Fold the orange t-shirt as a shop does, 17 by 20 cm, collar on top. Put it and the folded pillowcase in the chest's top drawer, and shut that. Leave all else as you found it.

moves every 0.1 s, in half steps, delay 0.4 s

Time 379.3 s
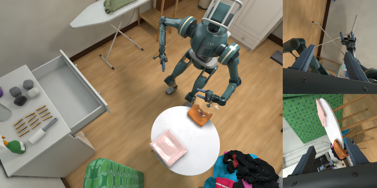C562 R564823482507529405507595529065e564781606 L634818422426534558478406528065e721812448

B496539500
B496539499
B495540499
B495540500
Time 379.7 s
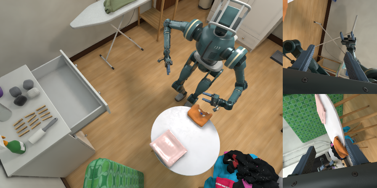C562 R575823473507529405507595529065e576781597 L645818412426534558478406528065e733812438

B495541500
B496541500
B496540500
B496539500
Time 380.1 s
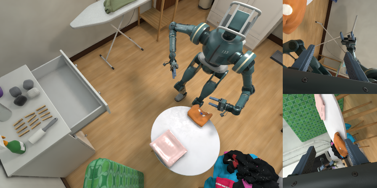C562 R588823462507529405507595529065e589781586 L658818401426534558478406528065e745812428

B495538500
B495538500
B496536500
B496535500
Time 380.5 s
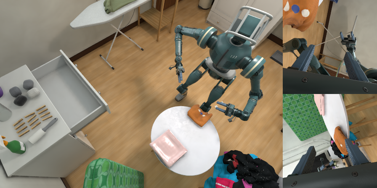C562 R602823451507529405507595529065e602781575 L671818390426534558478406528065e759812416

B496533500
B497531500
B497529500
B497526500
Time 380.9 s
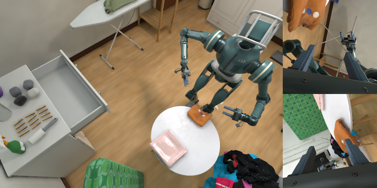C562 R614823441507529405506595529065e615781565 L684818380426534558478406528065e771812406

B497524500
B498521500
B498519499
B498516499
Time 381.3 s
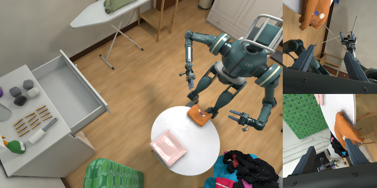C562 R624823432507529405507595529065e625781556 L694818372426534558478406528065e782812397

B498513500
B499510501
B500507500
hold
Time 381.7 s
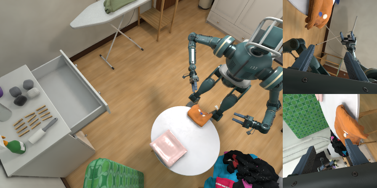C562 R631823427506529405507595529065e632781550 L700818366426534558478406528065e789812391

hold
hold
hold
L499504496500498498500
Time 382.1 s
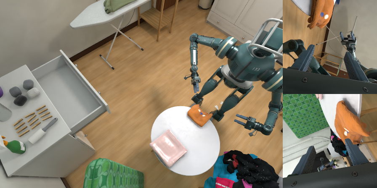C562 R634823424507529405507595529065e636781547 L703818363426534558478406528065e792812388

L496508490499492496500
L493514485501486492500e508496501
L491520479500482490500e512494500
L490526473500476488500e512492502
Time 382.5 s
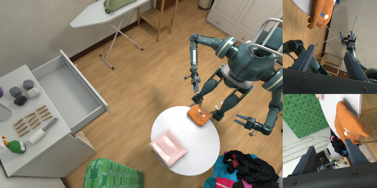C562 R634823424507529405507595529065e636781547 L703818363426534558478406528065e792812388

L490530465500470486500e515490504
L491534459497466484500e517490503
L494536450495462485500e519488503
L497536444495458485500e521486503
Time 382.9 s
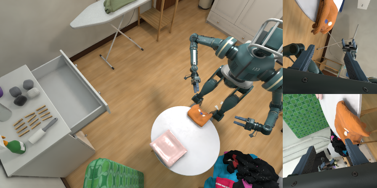C562 R634823424507529405507595529065e636781547 L701821360422539550470408525065e794811388

L500534439494456487500e523484502
L504532435490454491500e525482504
L509524432487452494500e527480504
L513516431486452498500e527480504
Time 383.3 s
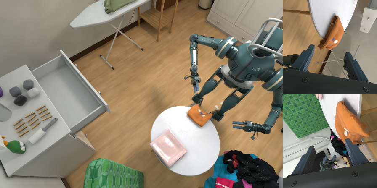C562 R634823424507529405507595529065e636781547 L700829350417549528454413516065e797809389

L513504431482454503500e526480500
L511490429477456510500e524478496
L505474428474460516500e518478489
L496458436475466522500e511482482
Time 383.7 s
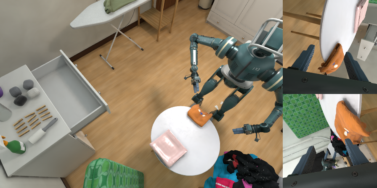C562 R634823424507529405507595529065e636781547 L701835336416555496445416504065e802805389

L484444450476476528500e504486475
L471436468475490532500e499488472
L463432486477502534500e497490468
L461432506481512533500
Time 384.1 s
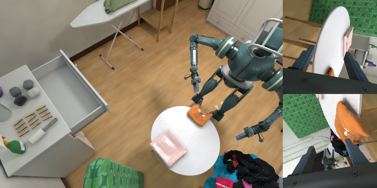C562 R634823424507529405507595529065e636781547 L702833323419547466450413501065e807801388

L458436527485520531500e497486470
L457446548488530528500e495486472
L458458568492540524500e497486470
L467474580497546517500e499484470
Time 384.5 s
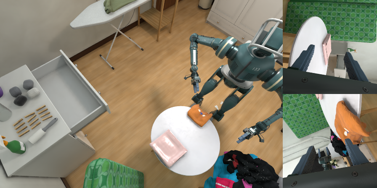C562 R634823424507529405507595529065e636781547 L696819316414517453473405514065e807798382

L474486587500550510500e497484472
L482500590502552502500e496484474
L492514590505552493500e496484476
L502526587506548487500e498484478
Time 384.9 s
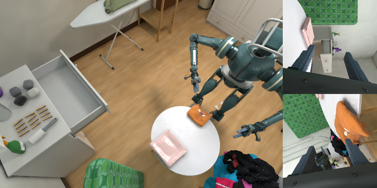C562 R634823424507529405507595529065e636781547 L687808327404497473496403525065e806795375

L511534579507546483500e499484480
L518538570507542481500e497486480
L522540561507536479500e497486482
L525540553506530477500e500488486
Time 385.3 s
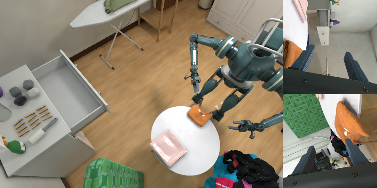C562 R634823424507529405507595529065e636781547 L684809346401497510505403523065e806792370

L525534541504526477500e498490488
L522530533503522479500e498492490
L518524523501516484500e499494492
L515518516502510488500e499496494
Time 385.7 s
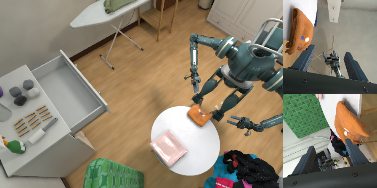C562 R634823424507529405507595529065e636781547 L688817360408510538497402517065e805789366

L510510509501506494500
L505504503
hold
hold
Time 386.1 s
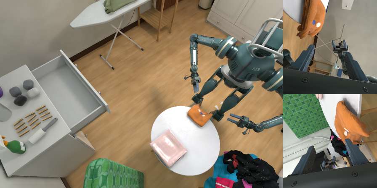C562 R634823424507529405507595529065e636781547 L693823367416521551485402517065e805787364

R498506498498494502503 L496506503498500500503
R495514497497488505508 L492514503498502500507
R493522497495480507500 L490522504496502503500
R493528497493474509504 L488526504495502505505
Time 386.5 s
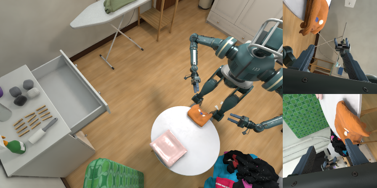C562 R634823424507529405507595529065e636781547 L694824367418522552484403516065e805787364

R493532495491472510500 L487530506495500505500
R493532495491472510505 L487530506494500503504
R491532495494470511500 L487530508494502503500
R491532495494470511504 L487530506495502505505
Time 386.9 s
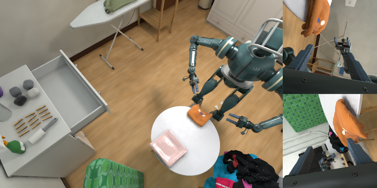C562 R633826424516527405500596527077e638785546 L692827368418522553485403519077e804789365

R491532495494472511500 L487530506495502505500
R491532497493472509505 L489532506494502503504
R491532497493472509500 L489530506494502503500
R491534497494472511504 L487530506497502505504
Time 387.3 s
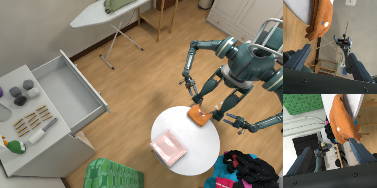C562 R631832423532523408489597520082e639794540 L690833369418522552488403522081e800795367

R495536493494474511500 L483534507497500505500
R496540487495480507503 L479540507496500503503
R504548475497488505500 L471548509
R509554466 L463552510
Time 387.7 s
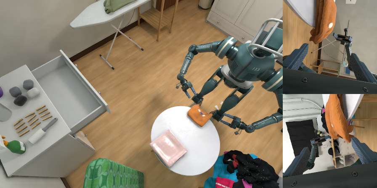C562 R629840422551521416477597510095e636800531 L687840371418521553492404526094e797800369

R511548468 L465546510
R509534478 L475532506
R504518489 L488516502
hold
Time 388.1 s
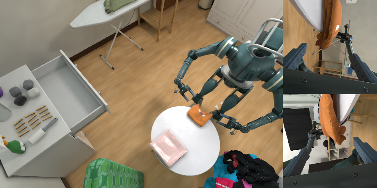C562 R630849418560520423471596503098e634806519 L681849372418521553494404528097e790806372

L500500500
hold
L500500500498500500500
R502500498496498503500 L498502502494500503500
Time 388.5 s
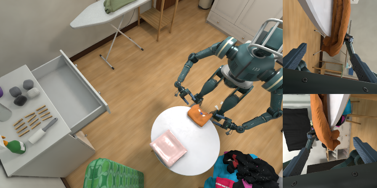C562 R631855414560521423471596503098e635810512 L677855374417521552494404528097e783811374

R503502495493494507500 L495504507489502506500
R507504493488490514500 L490506514483502509500
R511508490483488519500 L488506516480502513500
R513508490481486521500 L489506518478502514500
R513508490483486521500 L488508516476500514500
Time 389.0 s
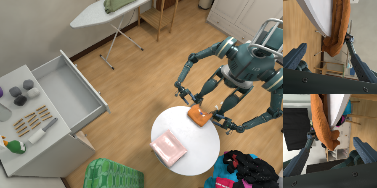C562 R631855413560520423469595501098e635810512 L677855374417521552495405531097e783811374

R511506490483486521500 L487508518476500514500
R511508490483486519500 L487508518478502514500
R514508488484488517500 L484506517480502511500
R517506483486490514500 L483506517483502509500
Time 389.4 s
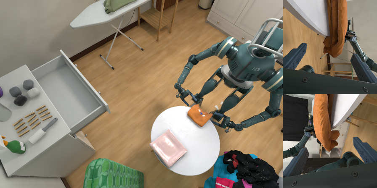C562 R633857411564520426457589487098e636811508 L674857377416521550504411545097e783812377

R523504478491494510500 L473502521491500506500
R528502473 L465500520496500503500
R529500469 L461500521
R529498469 L463500520
